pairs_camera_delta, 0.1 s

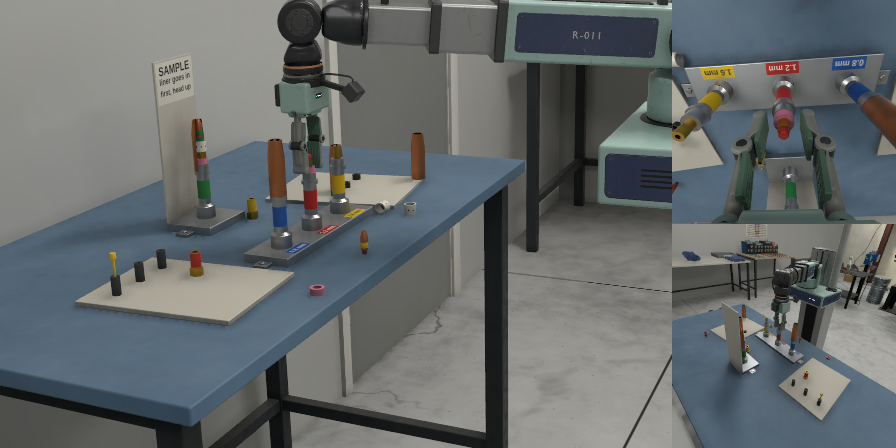R -45 -101 1766, 5 96 29, -49 28 -83, 33. Camera 1388, -5 -95 -29

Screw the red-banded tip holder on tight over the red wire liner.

position x=-1 y=-20 z=-6
